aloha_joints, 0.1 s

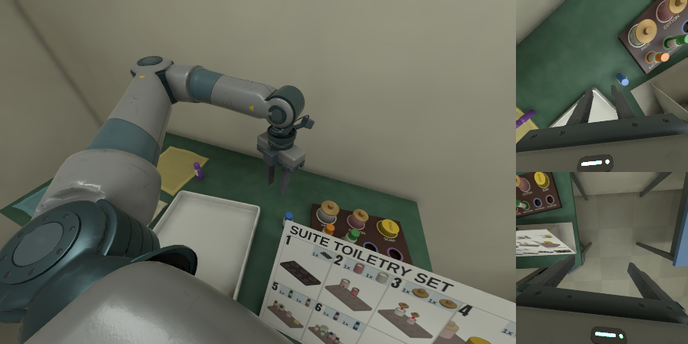R joints 20 129 -9 121 129 -83 18, 341 -496 373, 0 0 -100, 0 -100 0, 128. L joints 98 48 -93 132 -85 88 -110, 450 202 167, 0 -1 -100, -24 -97 0, 44. Torso joints 676. Base. Head 34 46. Camera 120 45 602, 57 39 -72, 57 -82 0
[1.706, 0.837, -1.622, 2.306, -1.476, 1.540, -1.922, 0.34, 0.348, 2.250, -0.164, 2.104, 2.246, -1.455, 0.313, 1.00, 0.676, 0.000, 0.000, 0.000, 0.601, 0.800]

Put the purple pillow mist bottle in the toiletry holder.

[1.724, 1.013, -1.646, 2.319, -1.474, 1.558, -2.007, 0.34, 0.346, 2.252, -0.162, 2.103, 2.247, -1.456, 0.313, 1.00, 0.675, 0.000, 0.000, -0.001, 0.598, 0.800]
